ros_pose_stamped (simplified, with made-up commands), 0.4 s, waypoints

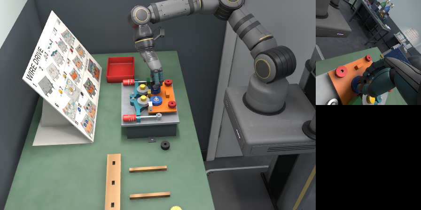R 447 -16 944, 1 0 -100, -30 95 0, 21, tips 16 22 105, 20 55 105, 5 55 104. Base. Camera 507 832 1583, -6 -75 -66, -100 8 0
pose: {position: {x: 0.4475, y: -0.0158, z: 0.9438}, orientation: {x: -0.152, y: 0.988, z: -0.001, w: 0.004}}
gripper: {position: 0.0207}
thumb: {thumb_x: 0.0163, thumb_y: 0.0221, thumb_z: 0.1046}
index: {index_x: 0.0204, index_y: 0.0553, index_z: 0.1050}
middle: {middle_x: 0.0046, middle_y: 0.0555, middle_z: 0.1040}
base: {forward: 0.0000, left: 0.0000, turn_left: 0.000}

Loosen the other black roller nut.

pose: {position: {x: 0.4481, y: -0.0168, z: 0.9437}, orientation: {x: -0.269, y: 0.963, z: -0.001, w: 0.001}}
gripper: {position: 0.0059}
thumb: {thumb_x: 0.0124, thumb_y: 0.0431, thumb_z: 0.0976}
index: {index_x: 0.0189, index_y: 0.0465, index_z: 0.1023}
middle: {middle_x: 0.0056, middle_y: 0.0494, middle_z: 0.1020}
base: {forward: 0.0000, left: 0.0001, turn_left: 0.000}
